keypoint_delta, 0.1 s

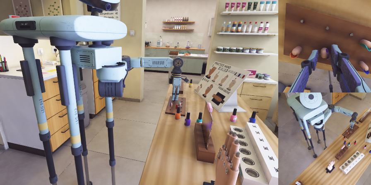R 259 407 1077, 0 100 -1, -3 -1 -100, 29. Base. Camera 451, 1 33 94, 100 -2 0

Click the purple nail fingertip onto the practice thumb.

R500504500500500500500500500 B500500500
